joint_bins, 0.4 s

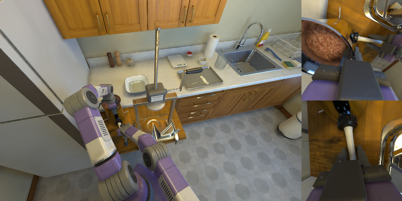R joints -57 107 10 42 -29 20 24, 297 464 33, 14 51 -85, 83 -53 -17, 36. L joints 59 41 15 82 -30 51 -62, 353 555 151, -4 -5 -100, -53 -84 6, 15. Torso joints 398. Camera 34 40 966, 53 33 -78, 53 -85 0

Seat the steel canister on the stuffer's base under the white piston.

128 127 127 129 128 127 129 0 128 128 128 129 128 128 128 0 128
